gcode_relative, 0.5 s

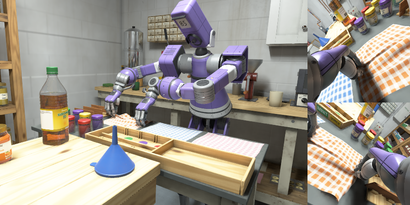R 415 -385 29, 0 0 -100, 100 4 0, 0, tips 15 37 124, 23 48 125, 5 47 126, -13 47 122. L 418 -177 14, 0 0 -100, -100 2 0, 12, tips 16 -36 122, 21 -64 124, 4 -62 124, -12 -61 121. Base. Camera 1318 492 333, -82 -54 -18, -56 83 3

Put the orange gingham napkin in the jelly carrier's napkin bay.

T2 G91 G1 X-1.1 Y-0.3 Z0.2 A0.0 B0.0 C0.0 S0.5
T2 M100 (thumb) 0.1 -2.9 0.3
T2 M100 (index) 0.1 1.8 -0.3
T2 M100 (middle) 0.0 2.9 0.1
T2 M100 (ring) 0.0 2.8 0.0
